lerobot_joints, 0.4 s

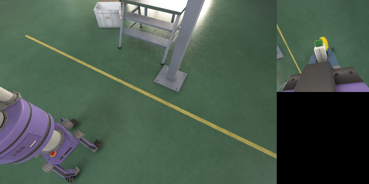R joints -3 12 2 10 -3 31 0, 641 0 1141, 17 0 -99, 0 -100 0, 32. Torso joints 6. Base. Camera 723 311 1442, -33 42 -85, 81 59 -3
{"j1.pos": -2.7, "j2.pos": 12.3, "j3.pos": 1.6, "j4.pos": 10.1, "j5.pos": -2.8, "j6.pos": 31.0, "j7.pos": 0.1, "grip.pos": 34, "t1.pos": 6.3, "forward.pos": 0.0, "left.pos": 0.0, "turn_left.pos": 0.0}

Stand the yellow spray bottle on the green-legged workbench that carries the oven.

{"j1.pos": -2.7, "j2.pos": 12.2, "j3.pos": 1.6, "j4.pos": 10.0, "j5.pos": -2.8, "j6.pos": 31.0, "j7.pos": 0.2, "grip.pos": 0, "t1.pos": 6.4, "forward.pos": 117.2, "left.pos": -50.2, "turn_left.pos": -1.1}
